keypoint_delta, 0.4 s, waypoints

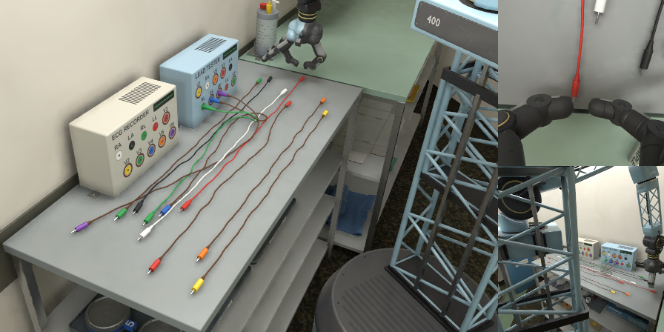R 208 731 1652, 0 99 13, -93 -5 37, 16, tips 0 -21 157, 30 125 157, 0 19 160, -30 125 157. Base. Camera 790, 2 57 82, 100 -4 0

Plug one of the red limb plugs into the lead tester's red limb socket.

R504560500495499501503500497t500500500i500500500m500499500r500500500 B500500500
